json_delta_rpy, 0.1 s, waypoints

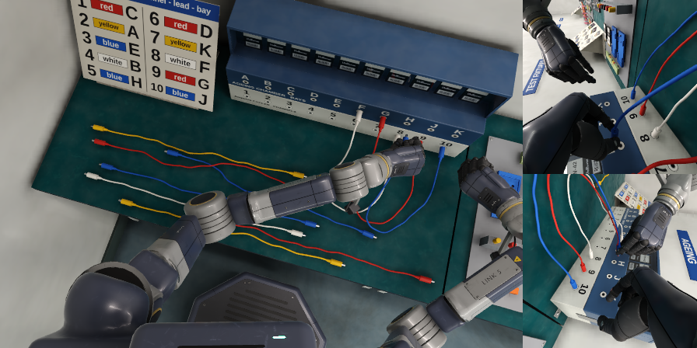R 580 -380 154, 83 -7 -56, 10 99 3, 13, tips 15 27 124, 15 67 126, 6 44 72, -10 41 65, -22 39 59. L 591 -213 143, 83 -1 -56, -1 100 -3, 1, tips 14 -35 125, 17 -58 126, 7 -45 64, -10 -42 57, -22 -41 52. Base. Camera 149 -10 1148, 27 9 -96, 29 -96 -1

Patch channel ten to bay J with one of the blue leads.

{"right": {"position": {"x": -17.9, "y": -51.3, "z": 3.2}, "rotation": {"roll": 0.1, "pitch": 0.4, "yaw": -6.4}, "thumb": {"thumb_x": 0.2, "thumb_y": -0.4, "thumb_z": 0.0}, "index": {"index_x": -0.1, "index_y": -0.4, "index_z": -0.8}, "middle": {"middle_x": 0.5, "middle_y": 0.3, "middle_z": 1.2}, "ring": {"ring_x": 0.0, "ring_y": 0.0, "ring_z": 1.0}, "little": {"little_x": 0.3, "little_y": 0.1, "little_z": -0.6}}, "left": {"position": {"x": 11.2, "y": -39.4, "z": -8.8}, "rotation": {"roll": 0.0, "pitch": -0.1, "yaw": 0.4}, "grip": 0.00, "thumb": {"thumb_x": 1.1, "thumb_y": -9.0, "thumb_z": -2.4}, "index": {"index_x": 0.9, "index_y": 8.3, "index_z": -2.9}, "middle": {"middle_x": 0.0, "middle_y": 0.0, "middle_z": 0.1}, "ring": {"ring_x": -0.7, "ring_y": 0.2, "ring_z": -0.1}, "little": {"little_x": 0.4, "little_y": 0.0, "little_z": -0.6}}, "base": {"forward": 0.6, "left": 0.1, "turn_left": 0.0}}
